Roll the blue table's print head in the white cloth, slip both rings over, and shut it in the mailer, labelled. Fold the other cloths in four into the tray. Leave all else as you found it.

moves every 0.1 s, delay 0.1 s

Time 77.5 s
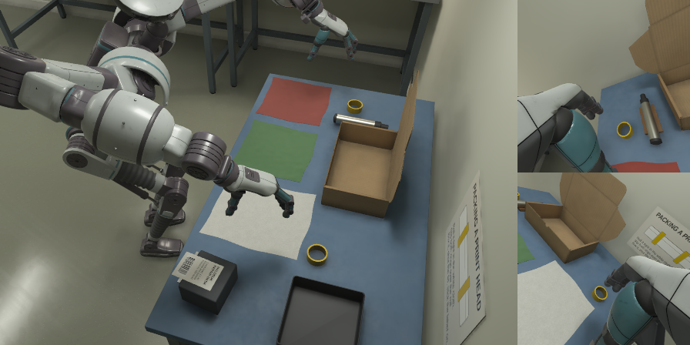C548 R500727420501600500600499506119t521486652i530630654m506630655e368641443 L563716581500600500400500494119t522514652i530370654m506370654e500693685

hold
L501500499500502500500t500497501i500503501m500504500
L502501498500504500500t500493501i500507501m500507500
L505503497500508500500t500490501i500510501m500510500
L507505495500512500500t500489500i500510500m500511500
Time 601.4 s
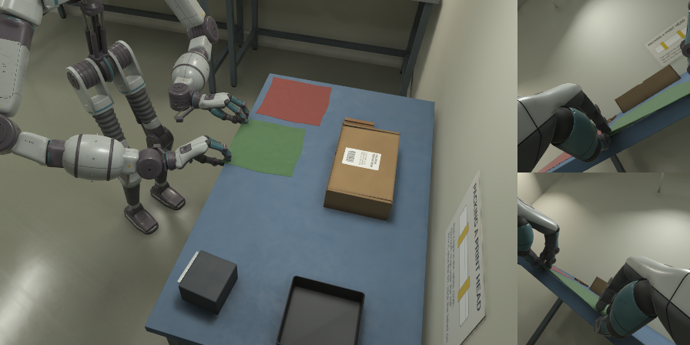C548 R469775513575564517562423515004t521546654i530569655m505572655e307722486 L484773563575564484438577513000t524442650i530426656m506432653e439756690

Rt503517493
Lm501505500
Rt503512495 Lm500504499
Lm499503498
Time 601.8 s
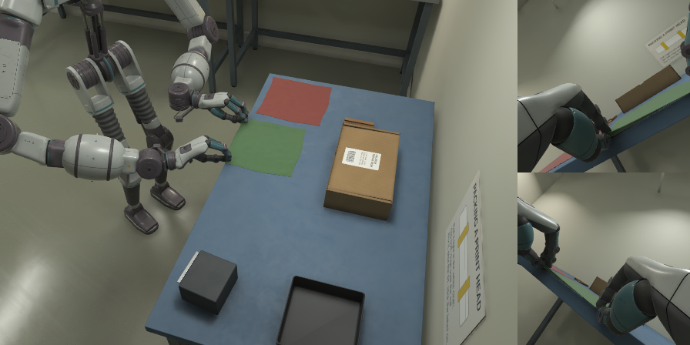C548 R469775513575564517562423515000t523556650i530573656m505573656e308722487 L484773563575564485438577513000t524443650i530426656m507433656e438756690

Lm498501497
Lm498499498
Lm498499498
hold
Lm501502499
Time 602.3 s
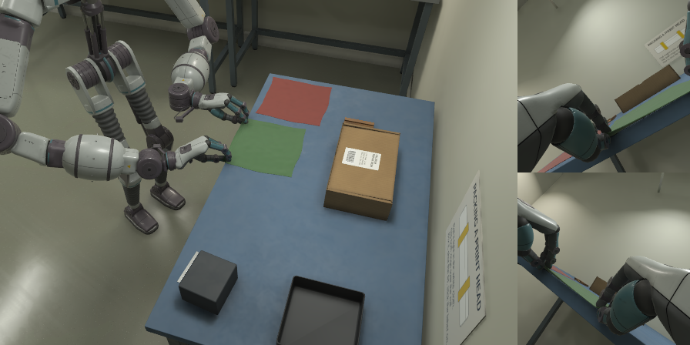C548 R469775513575564517562423515000t523556650i530573656m505573656e307722486 L484774563575564484437577513000t523442649i530426656m504430654e439756690

Lm502503500
Lm502503501
Lm502505501
R500501500 Lm502506500
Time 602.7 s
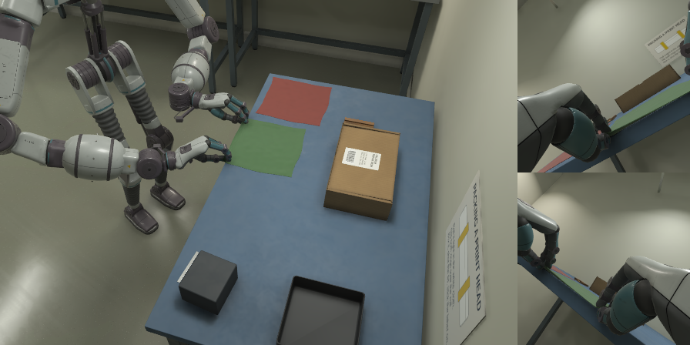C548 R469775513575564517562423515000t523556650i530573656m505573656e308722486 L484773563575564484437577513000t524442649i530426656m506431655e439756690

R500500500 L500500499m501507499
R500498500 L500498499
R500495500 L500495499m499507496
R500492500 L501493500m499502497
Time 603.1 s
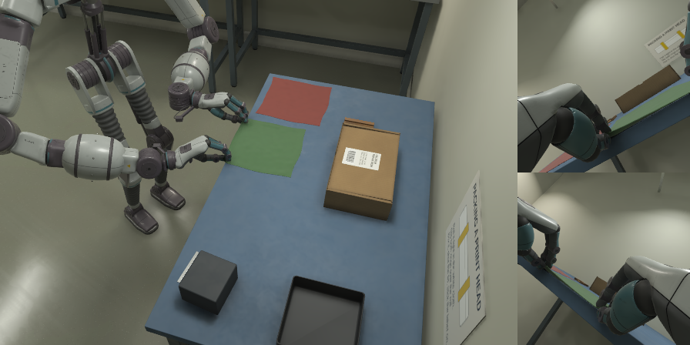C548 R469774513575564517563423515000t523556650i530574656m505572655e307722486 L484772563575564484437577514000t524442650i530426656m507433656e439756690

R500491500 L500491500m499499498
R500490500 L501490499m500498500
R502489500 L502488499
R503486499 L504486499
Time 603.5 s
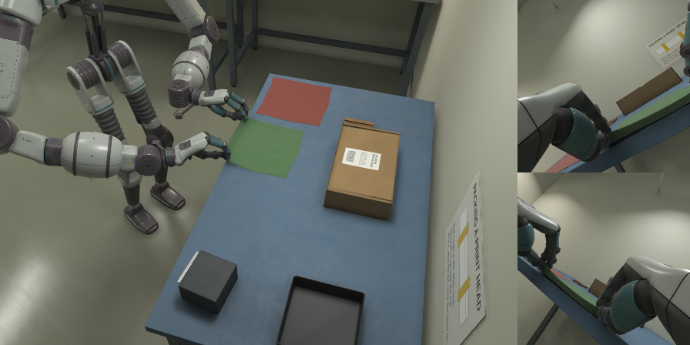C548 R469770513575564517563423514000t524558650i530574656m505570655e306720485 L485768563575564484437577513000t524442649i530426656m506431655e439756690

R505485498500500499500 L504485499500500499500e507497498
R505485498 L505484498
R505485499501499499500 L505484498
R504486499 L505486498
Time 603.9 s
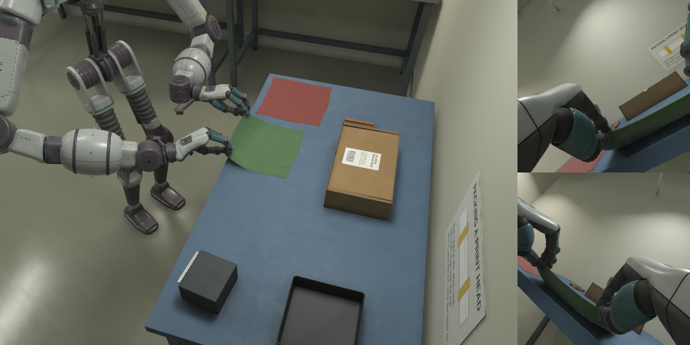C548 R471764512575563518562423514000t524558650i530574656m505570655e307718484 L487762562576564484438577513000t524442649i530426656m506431655e442755689

R503489499500500499500 L504489499500500499500
R502494500 L502494500
L501497500
hold
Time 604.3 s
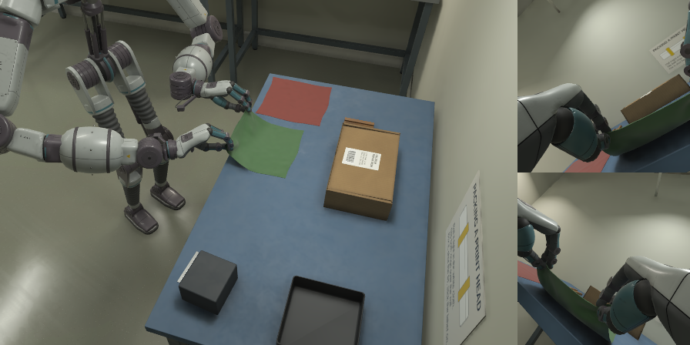C548 R472761512576563517561422514000t524558650i530574656m505570655e308718483 L488759562576563484439578513000t524442649i530426656m506431655e442755689

R500500500
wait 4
L500501501
hold
hold
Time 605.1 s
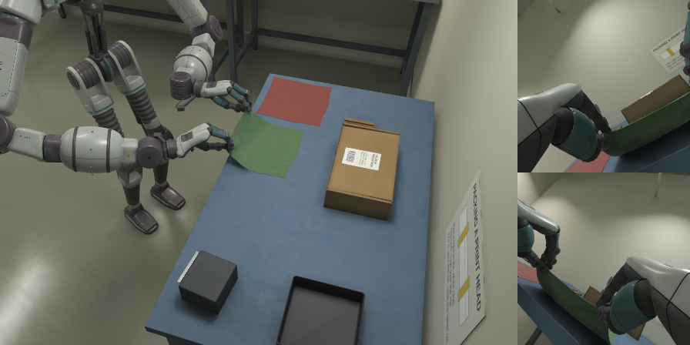C548 R472760512576563518561422514000t524558650i530574656m505570655e308718483 L488759562576563484439578513000t524442649i530426656m506431655e442755689

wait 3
R502498500 L501498499
R504494499 L503494499
R506489498 L506489498499500499500
R508485497500500499500 L509485497e509496496
R511480496501500498500 L512480496e512495495
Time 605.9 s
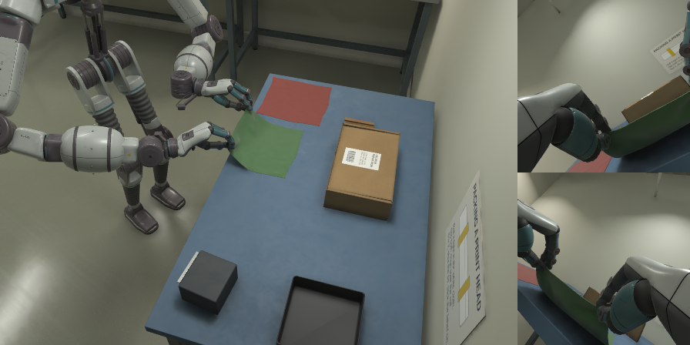C548 R474758511576563518561422514000t524558650i530574656m505570655e309716482 L489756561577562484439578513000t524442649i530426656m506431655e444754688

R514476496 L515476496500500498500e514495494
R516474495500500498500 L516474495500500498500e513495494
R516472495500500498500 L517473495500500498500e514494493
R516471494500501498500 L517469494499501498500e515493493
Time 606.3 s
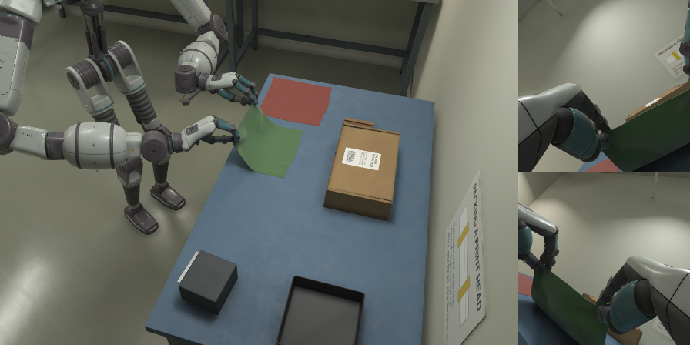C548 R479748510578560518559420514000t524558650i530574656m505570655e314714480 L495746559578561484441579513000t524442649i530426656m506431655e450752685

R514472494 L516472494e515493494
R513472495501502498500 L516472493499502498500e516492494
R512469494501503498500 L517471492499503498500
R510473494500504498500 L517472492500504498500
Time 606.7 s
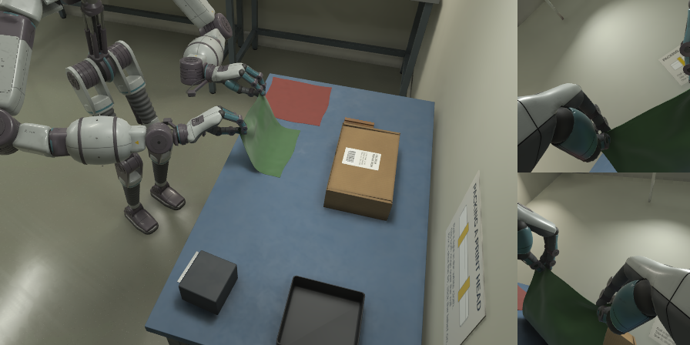C548 R485736507579558517557419512000t524558650i530574656m505570655e317713478 L502734557579558482443581513000t524442649i530426656m506431655e456749683

R509471494500505498500 L516472492500505499500
R508472495500505498500 L516471491499505499500e519487498
R507473495500506499500 L516472491499505499500
R505474495500507498500 L515474490499506498500
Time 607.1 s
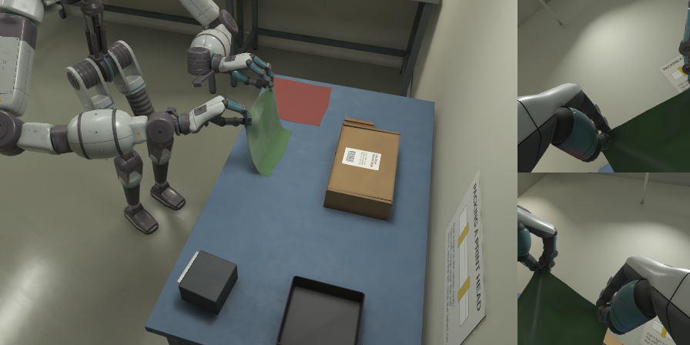C548 R489725505581557512556418509000t524558650i530574656m505570655e318717481 L508723553579557477445582516000t524442649i530426656m506431655e463744681

R503478496500508499500 L514479489500508499500
R500482497500509499500 L512482488500510499500
R498483499500510499500 L511484487499511499500
R494490500500512499500 L509490486499512500500e517483509
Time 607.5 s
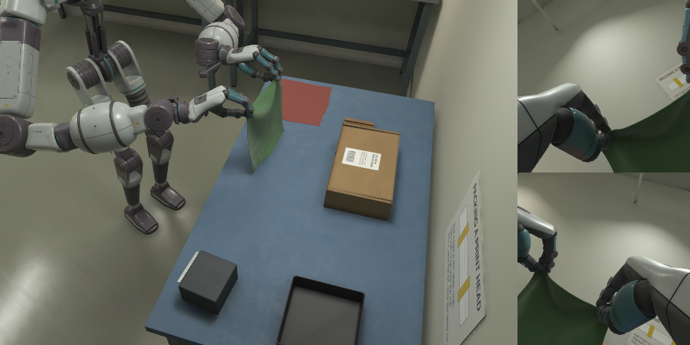C548 R490716503582556504556417502000t524558650i530574656m505570655e319729491 L514714548576556468449583522000t524442649i530426656m506431655e469739683

R492492500499514499500 L508494485499513500500e517482511
R490495500499515499500 L508494484500514500500
R490495501500515499500 L507496484500515500500
R489495501500515499500 L507495484499515500500
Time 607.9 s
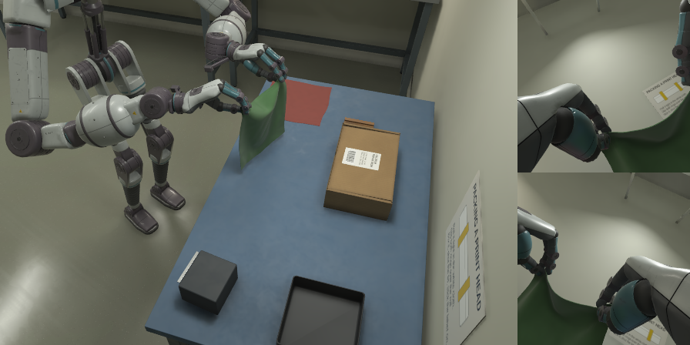C548 R486714502582556489555417492000t524558649i530574656m505570655e321747511 L517712541570556455453583531000t524442649i530426656m506431655e476732686

R490495501500515499500 L507497484499515500500
R490496501499515500500 L507497484500514501500
R490495501499515500500 L508496483500514501500
R490495501499515500500 L507496482500515500500e515480504
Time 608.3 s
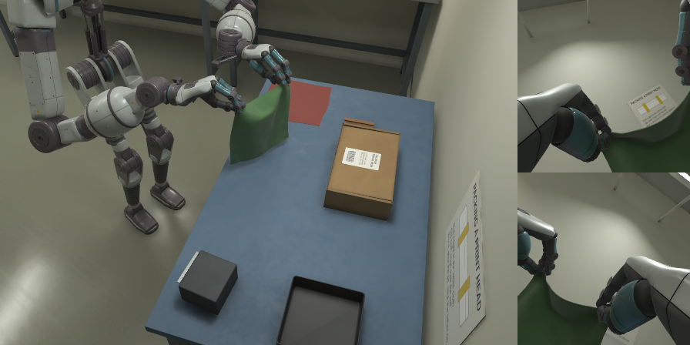C548 R482712501578556473553417482000t524558649i530575656m505570655e326759533 L519710534560556443460583539000t524442649i530426656m506431655e481725689

R491496502500515500500e518518550 L508497483499515500500e515480504
R492496502500515500500e516513540 L507497483499515500500e514481501
R492496502500514499500e514509533 L506498481500515501500e513484498
R493496501499514499500e514507529 L504497479500515500500e513484494
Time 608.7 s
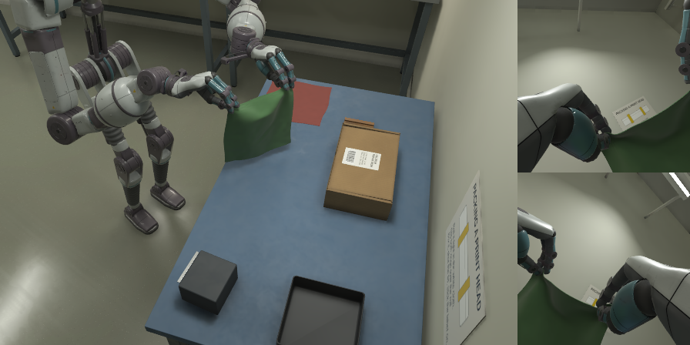C548 R477711501571556458548417471000t523558649i530575656m505570655e332765549 L521709527548556432469583546000t523442649i530426656m506431655e486718689

R494497500499514500500e514505526 L503499478500515500500
R495499500500515500500e515503522 L501500476500515500500
R496499500500515500500e515502518 L500500475500514501500
R497501500500514500500e514501514 L499501474500514501500
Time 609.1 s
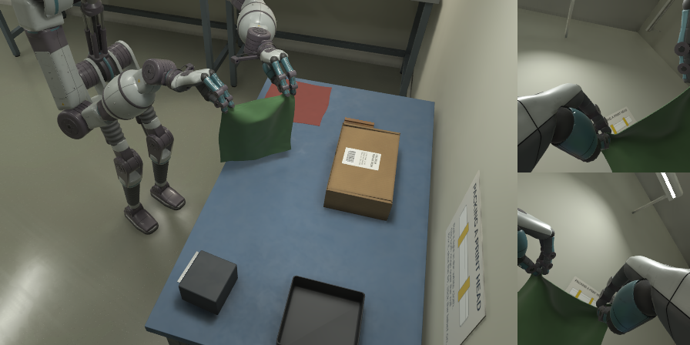C548 R474710500562556445541417462000t523558649i530575656m505570655e337767558 L522708517533556424479583551000t523442649i530426656m506431655e492712684

R497500498500514500500e514500510 L499501474500514501500
R498500498500514500500e515499505 L499500473500515500500
R498500498500514500500e515498501 L499500473500515500500
R498502499500514500500e514497497 L499502474500515500500
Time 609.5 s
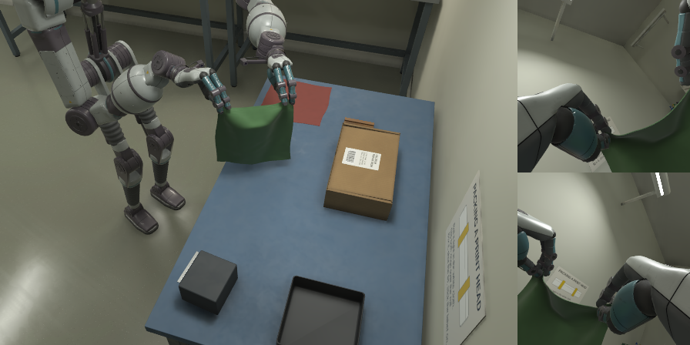C548 R473710499550556434533417455000t523558649i530575656m505570655e343766561 L521708506518556419489583555000t523442649i530426656m506431655e497706676

R497500499500514500500e515496493 L499500474500514500500
R497500498500515500500e516495490 L499500474500514500500
R497501498500514501500e516495488 L498501473500514501500
R498500498500514500500e517493485 L499501474500513501500
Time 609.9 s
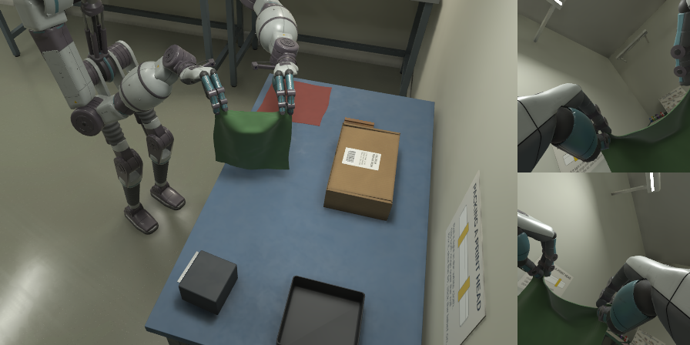C548 R471710498536556425524417450000t523558649i530575656m505570655e348765557 L519708496501556417500583556000t523442649i530426656m506431655e501700664

R498501498500513500500e516493484 L499500475500513500500
R498500498500511500500e515493486 L499500479500511500500
R498501498501509501500e513495490 L499500483501509500500
R498500499501507500500e510495491 L499500488501506500500
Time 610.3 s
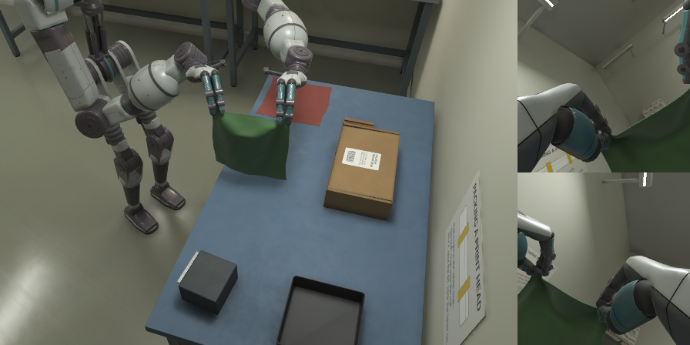C548 R469710497524555420515417447000t523558649i530575656m505570655e354762552 L518709486487556418509583555000t523442649i530426656m506431655e502696651

R499499500500504500500e506496490 L500499492500504500500
Re503497493 L500501497
R500501500500501501500
hold
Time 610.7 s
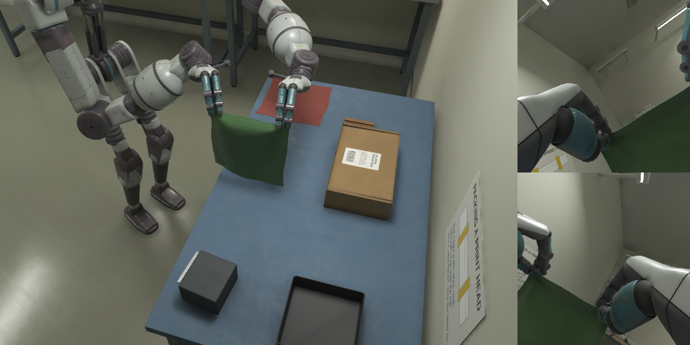C548 R469710497519556419513417446000t523558649i530575656m505570655e356761549 L518709484483556419511583555000t523442649i530426656m506431655e502695648

L500499500
hold
hold
hold
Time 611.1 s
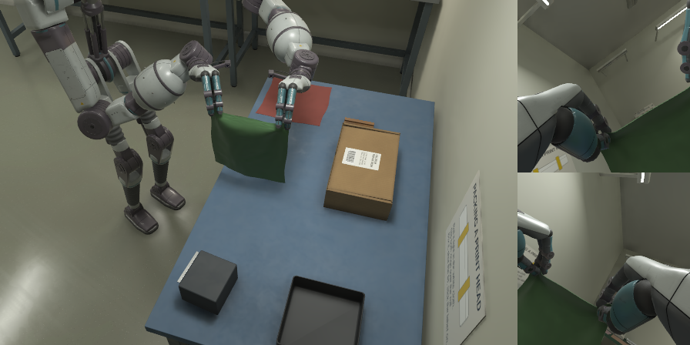C548 R469710497519556419513417446000t523558649i530575656m505570655e356761549 L518708484483556419511583555000t523442649i530426656m506431655e502694648

hold
hold
hold
hold
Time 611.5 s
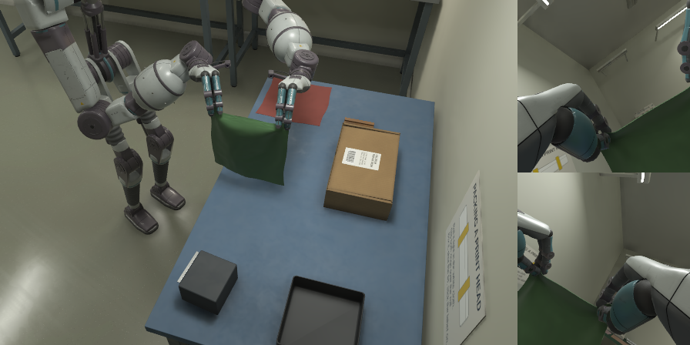C548 R469710497519556419513417446000t523558649i530575656m505570655e356761549 L518708483483556419511583555000t523442649i530426656m506431655e502694648

hold
hold
hold
hold
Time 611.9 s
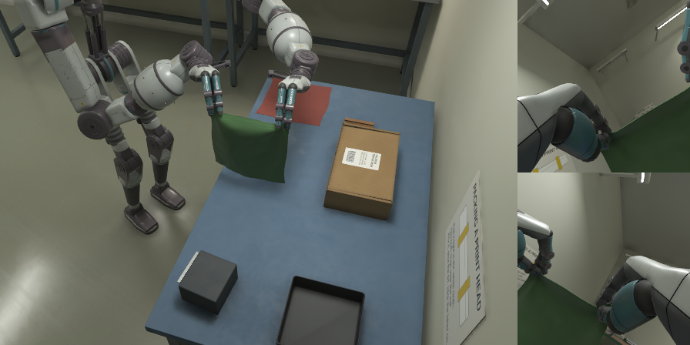C548 R469710497519556419513417446000t523558649i530575656m505570655e356761549 L518708483483556419511583555000t523442649i530426656m506431655e502694648

hold
hold
hold
hold
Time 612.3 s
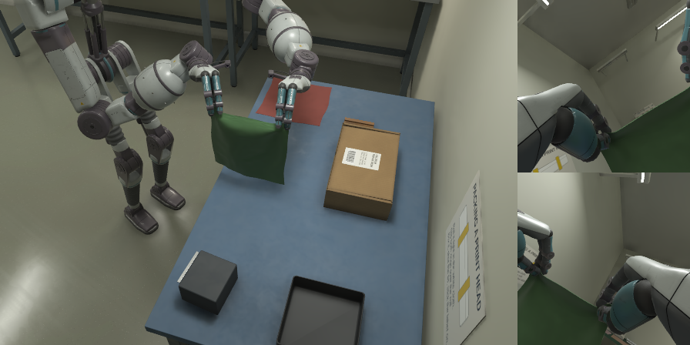C548 R469710497519556419513417446000t523558649i530575656m505570655e356761549 L518708483483556419511583555000t523442649i530426656m506431655e502694648

hold
R500503498e497498492 L500503498
R499506496e494496484 L499507496
R499511492e490494475 L497512492
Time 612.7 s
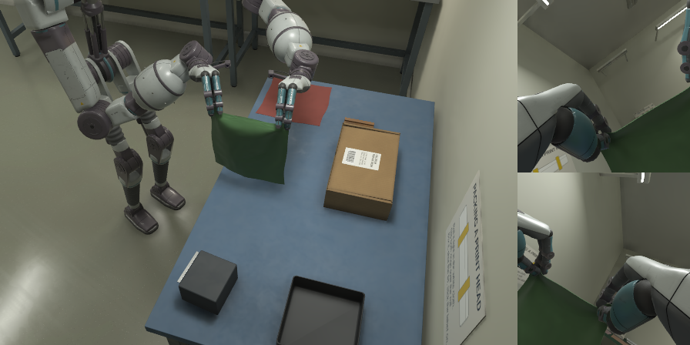C548 R469711497519556419513417446000t523558649i530575656m505570655e355761546 L518709483483556419511583555000t523442649i530426656m506431655e502695647

R498515488e488493469 L497516489
R497518485e486492467 L496518486
R496517483501500500500e486495476 L495518484
R496515482e487498488 L494514482501500500500
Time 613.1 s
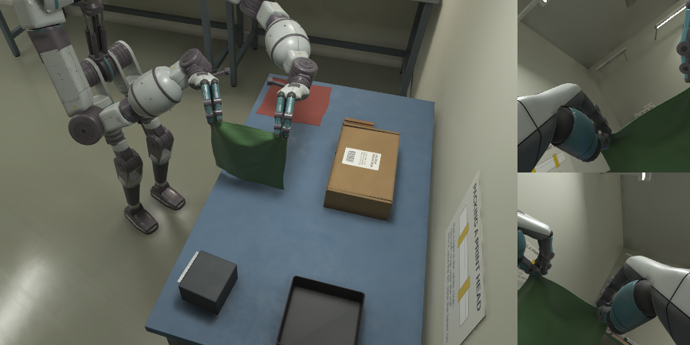C548 R468717492518556419512417446000t523558649i530575656m505570655e350758535 L517716479483556419511583555000t523442649i530426656m506431655e499699641

R495514482e487503502 L494513481
R494514481501499501500e487504503 L494513481501500499500
R494514481e487502499 L494515481
R494514480501500500500e487500494 L495515481
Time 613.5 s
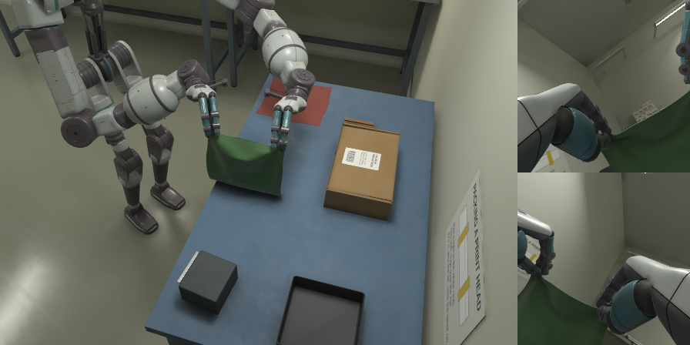C548 R465723484519557420513418445000t523558649i530575656m505570655e345759534 L514721471483557420512582556000t523442649i530426656m506431655e496701633

R494514481502500500500e488499494 L494514480501500500500
R494516481e489499494 L494516481502500500500
R495516482e489499494 L494516482
R495515482501500500500e489499494 L494515483502499499500
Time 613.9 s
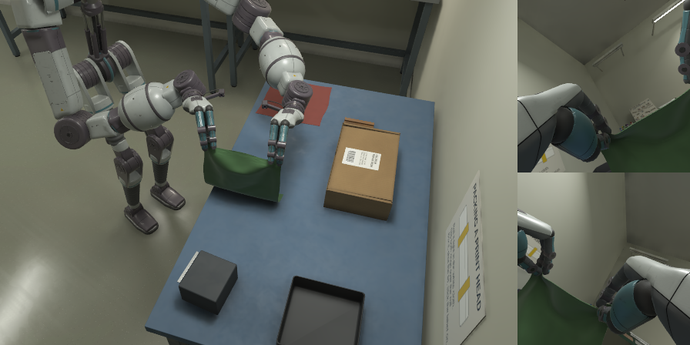C548 R463729477518558421513419443000t523558649i530575656m505570655e340758532 L512727463483558421512581557000t523442649i530426656m506431655e492703624

R495515482502500500500e490498495 L494516483
R495516482e490498495 L495515482
R495516482501500500500e490498494 L494516481501500500500
R494517482502500501500 L494516481502500500500
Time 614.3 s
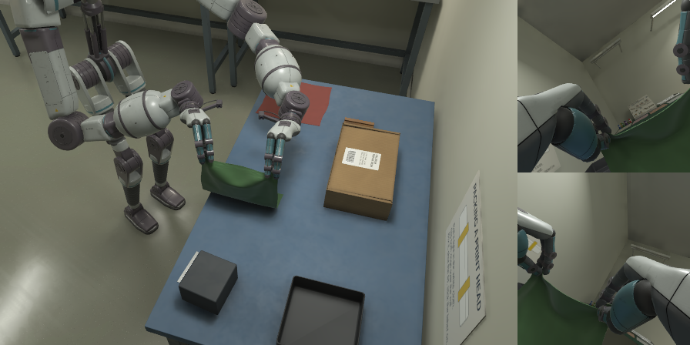C548 R461735469518560422513420442000t523558649i530575656m505570655e336758530 L510733456484559421512580558000t523442649i530426656m506431655e487704615

R495516482 L494516482502500499500
R495515482 L494515482502500499500
R495516482501500500500 L495516483
R495515482502500500500 L494515483
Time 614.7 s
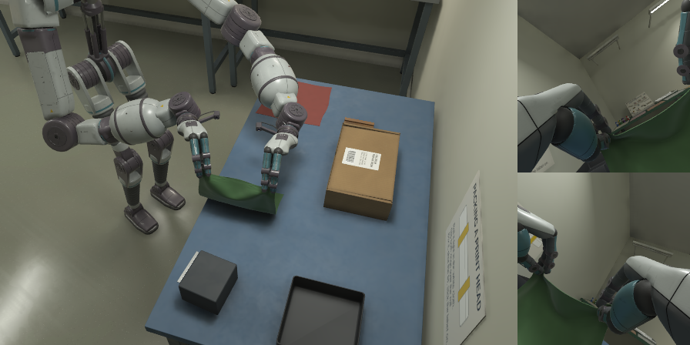C548 R459742462518561423514421441000t523558649i530575656m505570655e333757528 L508740449483562423513579560000t523442649i530426656m506431655e482704605

R495513484 L495514484502499499500
R496511488 L496511487
R497507492501499500500 L498507491
R499503497
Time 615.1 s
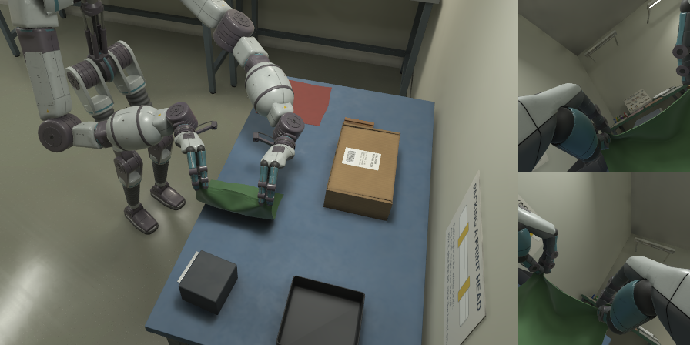C548 R457747456518562424514422439000t523558649i530575656m505570655e330757527 L506745443484563424513578562000t523442649i530426656m506431655e477704598

L499501499
hold
R500500500
hold
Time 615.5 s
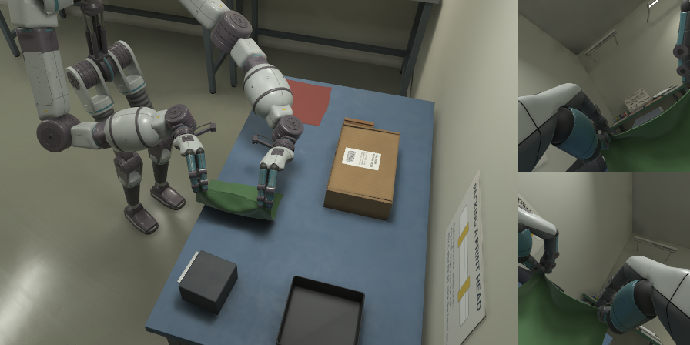C548 R457747456518563424514422439000t523558649i530575656m505570655e330757527 L506746443484563424513578562000t523442649i530426656m506431655e476704597

hold
R501500503 L501500503
R502501506 L502501506
R503502512501501501500e504502503 L505502512501500500500
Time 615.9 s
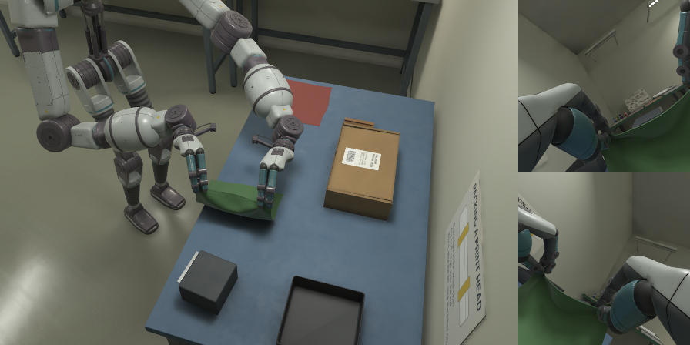C548 R457747456518563425514422439000t523558649i530575656m505570655e330757527 L506746443485563424513578562000t523442649i530426656m506431655e477704599

R504503516502501501500 L506503516502501500500
R505503520502500501500 L508503519502501500500
R506505521502500501500 L507504520502500500500
R506507520502500501500 L506507520502500500500
